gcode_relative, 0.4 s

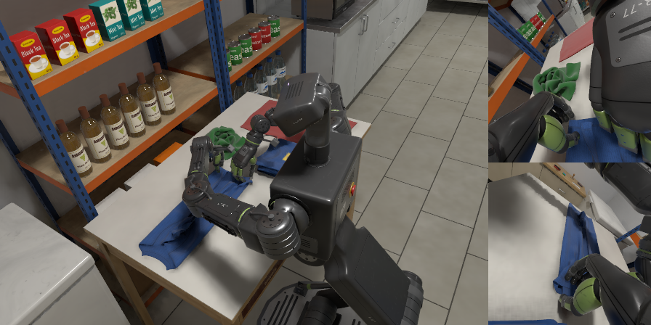R 379 -209 846, -1 0 -100, 38 93 0, 26, tips 15 26 124, 21 67 125, 4 67 125, -12 68 122, -28 70 109. L 516 -221 847, 1 0 -100, -31 95 -1, 27, tips 15 -26 124, 21 -68 125, 4 -68 126, -13 -68 122, -27 -70 109. Base. Camera -228 754 1872, 41 -65 -64, -88 -46 -10

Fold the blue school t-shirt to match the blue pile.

T1 G91 G1 X0.4 Y1.0 Z-1.0 A0.0 B0.0 C0.0 S26.7
T2 G91 G1 X-0.5 Y1.2 Z0.5 A0.0 B0.0 C0.0 S27.0
